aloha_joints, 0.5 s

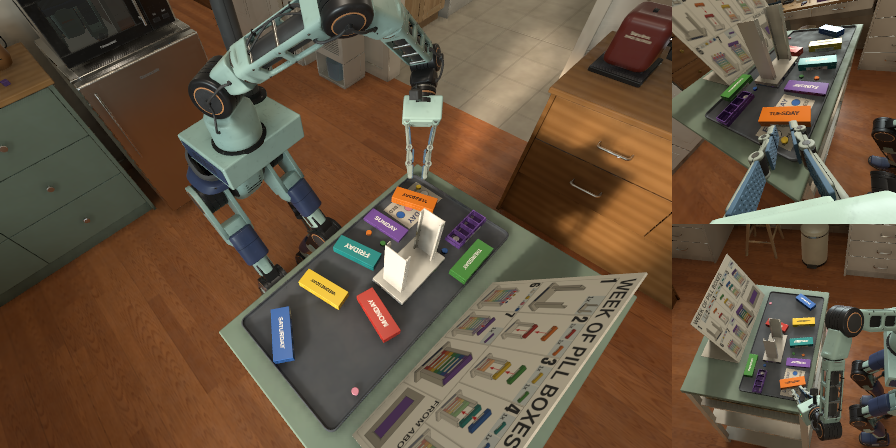R joints -26 55 41 99 -75 94 -22, 444 239 55, 46 -66 -59, -83 -56 -1, 22. Torso joints 326. Camera 751 -319 717, -44 37 -82, 73 68 -9
[-0.461, 0.957, 0.719, 1.729, -1.310, 1.647, -0.387, 0.16, 0.326]

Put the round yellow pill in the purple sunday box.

[-0.463, 0.969, 0.707, 1.719, -1.316, 1.645, -0.384, 0.20, 0.326]
